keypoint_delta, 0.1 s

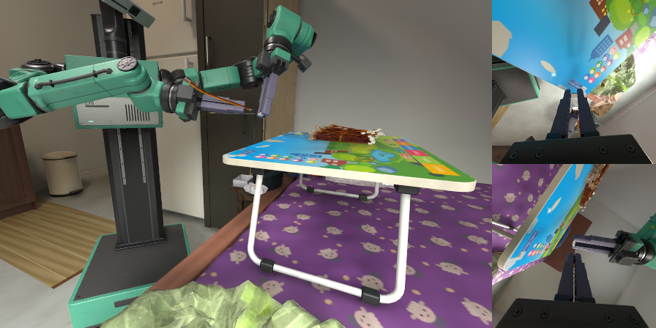R -15 -3 545, 99 12 -12, 16 -89 43, 2. L 42 5 559, -21 91 -35, 39 -25 -89, 12. Camera 835, 0 23 97, 100 0 0

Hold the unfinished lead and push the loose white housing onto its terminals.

R489529498503482500499489493 L483511482508516537519506517
